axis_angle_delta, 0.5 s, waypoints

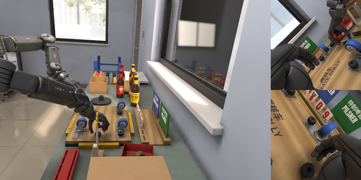R 630 -72 66, 0 0 -100, 94 35 0, 43, tips 13 11 105, 20 66 105, 6 67 105, -8 34 55, -18 33 50. L 492 130 154, 32 -19 -93, -80 47 -38, 50, tips 13 -8 104, 20 -71 105, 5 -71 105, -8 -34 56, -18 -33 50. Base. Camera 690 -822 519, 13 94 -31, 99 -11 6

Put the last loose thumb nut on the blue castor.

right position: 0.0 0.0 -1.6; gripper: 2.7; thumb: 0.0 0.7 0.0; index: 0.0 -1.0 0.0; middle: 0.0 -0.9 0.0; ring: 0.0 0.1 0.0; little: 0.0 0.0 0.0
left position: 0.0 0.0 0.0; thumb: 0.0 0.1 0.0; index: 0.0 -0.1 0.0; middle: 0.1 0.0 0.0; ring: 0.0 0.0 -0.1; little: 0.0 0.0 0.0
